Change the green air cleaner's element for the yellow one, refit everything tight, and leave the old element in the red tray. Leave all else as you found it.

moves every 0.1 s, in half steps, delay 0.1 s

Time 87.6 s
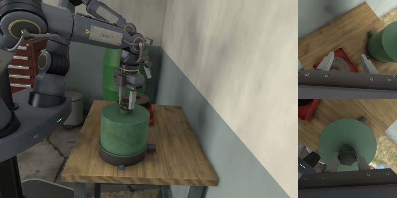C522 R488582420500600500567500426044e429509370 L503572479542587472444500417070e408487506

R496500498500608500512
R496500498500570500500
R496500498500530500500
hold
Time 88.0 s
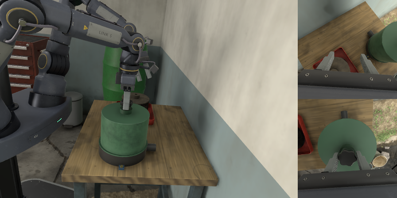C522 R487582420500600500502500400054e426506374 L503572479542586472444500417070e408487506

R496496498
R488488492
R482480487
R502484490
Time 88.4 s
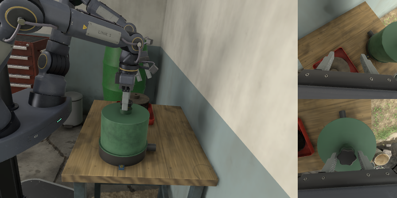C522 R487581419500600500500500400056e425505374 L503572479542587472444500417070e408487506

R531494494
R548498486
R545500474 L499498497
R529500458
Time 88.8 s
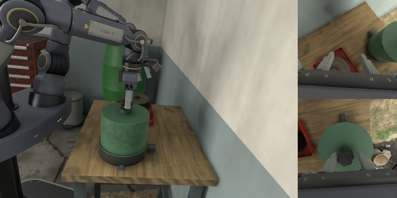C522 R491580418500600500500500400057e427507374 L503572479542586472444500417070e408487506

R511500446e501508474
R489500445e489498466
R473500453
R458498471
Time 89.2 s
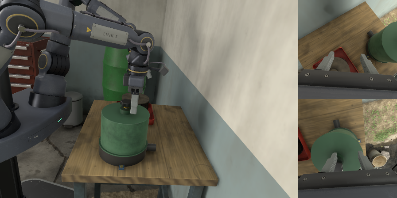C522 R495580409500600500499500400056e428508370 L503572478542587472444500417070e408488507

R449498486
R445498500
R448498509
R454500524
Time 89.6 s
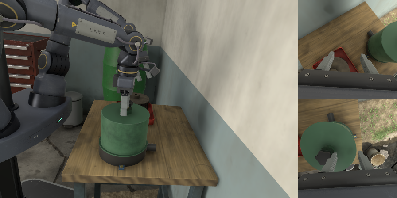C522 R487580405501600500499500400055e421503365 L503572478542586472444500417070e408488507

R465500539
R484500550
R502500554
R522500545
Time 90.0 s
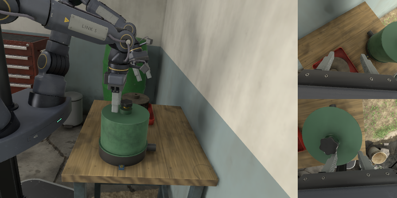C522 R480580411500600500500500400056e418501367 L503572478542587472444500417070e408488506

R540500533
R551500514
R551500499
R546500485
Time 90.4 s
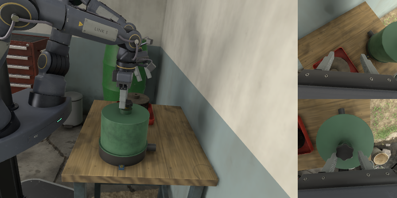C522 R486580419499600500500500400056e425505373 L503572479542587472444500417070e408488506

R543500473
R528500456
R512498444
R489500445
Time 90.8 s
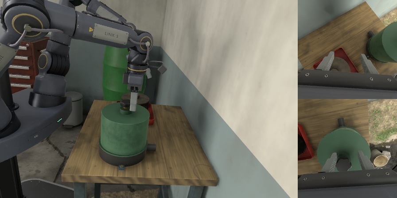C522 R495580415500600500500500400056e429508374 L503572479542586472444500417070e408488506

R472500455e479490464
R458498471
R447498485
R443500501
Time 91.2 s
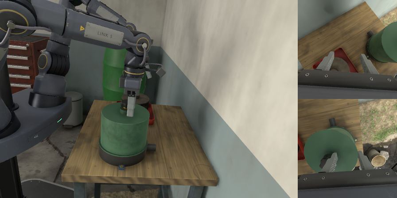C522 R492580405501600500499500400055e425506367 L503572478542587472444500417070e408488507

R445500511
R456500524
R469500541
R484500550
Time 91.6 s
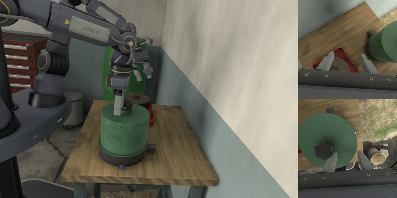C522 R482580406500600499499499400055e418502365 L503572478542587472444500417070e408488506

R503500552
R522500543
R541500531
R552500512
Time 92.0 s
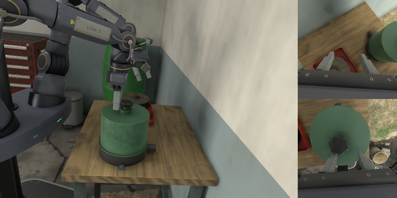C522 R481580416499600500501500400056e421502370 L502572478542586472444500417070e408488506

R554500498
R546498485
R541498472
R528498456
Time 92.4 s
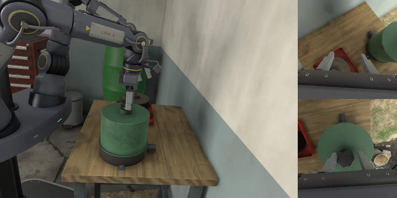C522 R491581418499600500500500400057e428507374 L503572479542587472444500417070e408488506

R509498445
R489498445
R473498453
R458498471
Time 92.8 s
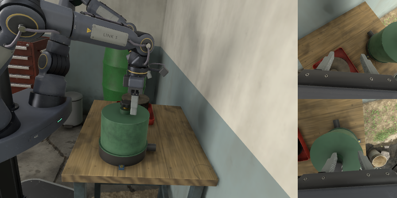C522 R495581409500600500499500400056e428508370 L503572478542587472444500417070e408488507

R446498485
R443500501e470480478
R448500509
R455500526
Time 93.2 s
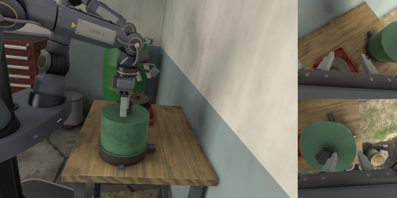C522 R486581405501600499499499400055e421503365 L503572478542586472444500417070e408487506

R467500540
R486500551
R505500553
R524500544
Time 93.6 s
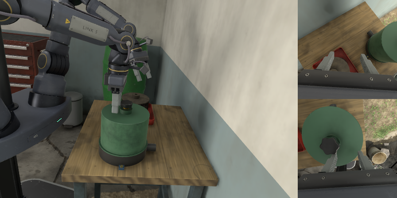C522 R480581411500600499500499400055e419501367 L503572478542586472444500417070e408487506

R541500531
R552500512
R547500499
R519506502
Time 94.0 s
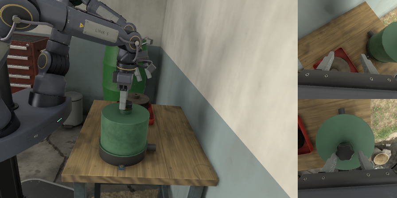C522 R486581419499600500500500400056e426505372 L503572479542587472444500417070e408487506

R492514508
R483512508
hold
hold
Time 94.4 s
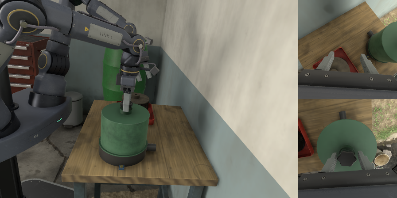C522 R488583420500600500500500400056e427506374 L503572478542586472444500417070e408487506

hold
R498498499500488500500
R498498499500478500479
R498500499500482500500
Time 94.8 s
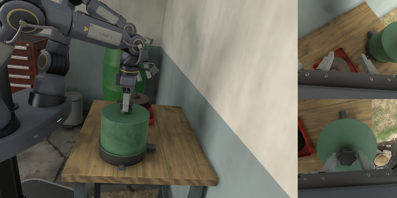C522 R488583420500600500503500400056e427506374 L503572478542586472444500417070e408487506

hold
R496498500
hold
hold
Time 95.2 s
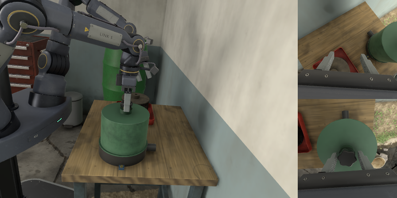C522 R488583420500600500511500401056e427507373 L503572478542587472444500417070e408487506

hold
hold
R498498499500504500500
R498498499500528500500
R498500499500554500500
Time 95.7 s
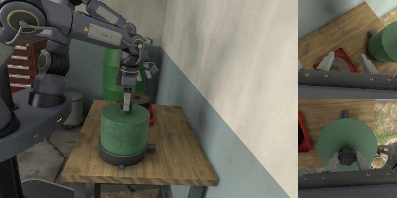C522 R488583420500600500510500401044e427506373 L503572478542587472444500417070e408487506

R498500499500570500500
R498500499500568500500
R498500499500546500500
hold
